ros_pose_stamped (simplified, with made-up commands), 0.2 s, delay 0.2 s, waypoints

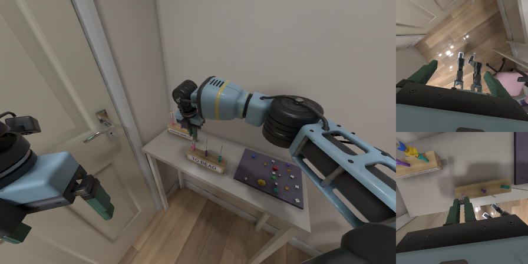R 663 -123 969, 16 -14 -98, -68 -74 -1, 11. L 329 160 1097, 0 0 -100, 0 -100 0, 110. Base. Camera 194 -22 1335, 78 -20 -60, -25 -97 0
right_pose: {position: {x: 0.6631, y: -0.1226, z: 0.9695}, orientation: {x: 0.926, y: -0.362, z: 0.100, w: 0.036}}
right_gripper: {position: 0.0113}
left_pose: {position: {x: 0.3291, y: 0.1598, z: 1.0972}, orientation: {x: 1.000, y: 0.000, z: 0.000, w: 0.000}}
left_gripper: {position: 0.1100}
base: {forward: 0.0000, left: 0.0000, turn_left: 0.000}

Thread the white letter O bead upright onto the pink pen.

right_pose: {position: {x: 0.6631, y: -0.1226, z: 0.9575}, orientation: {x: 0.924, y: -0.368, z: 0.098, w: 0.037}}
right_gripper: {position: 0.0075}
left_pose: {position: {x: 0.3291, y: 0.1597, z: 1.0971}, orientation: {x: 1.000, y: 0.000, z: 0.000, w: 0.000}}
base: {forward: 0.0000, left: 0.0004, turn_left: 0.000}
